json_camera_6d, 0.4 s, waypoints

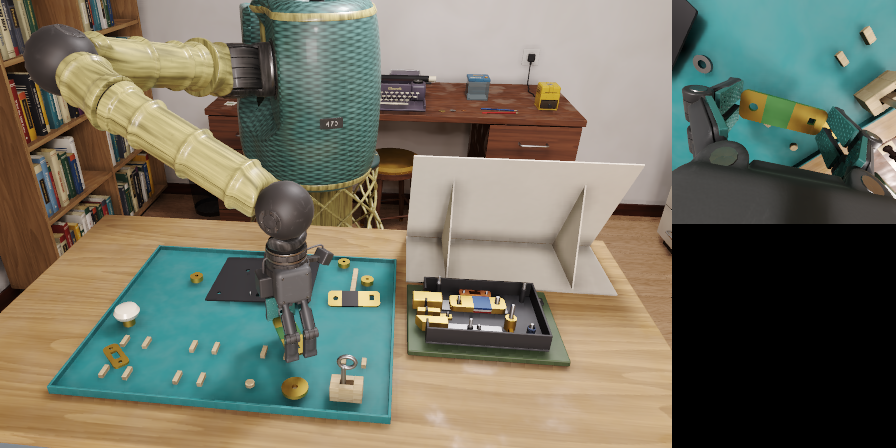R -76 183 902, 0 88 47, 37 44 -82, 101. Base. Camera 641, 0 -88 -48
{"arm": {"position": [-0.076, 0.183, 0.902], "rotation": [0.929, -0.171, 0.328, 0.370, 0.439, -0.819], "gripper": 0.101}, "base": [0.000, 0.000, 0.000]}

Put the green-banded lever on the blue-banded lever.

{"arm": {"position": [0.000, 0.164, 0.918], "rotation": [0.997, 0.036, -0.066, -0.076, 0.468, -0.881], "gripper": 0.085}, "base": [0.000, 0.000, 0.000]}
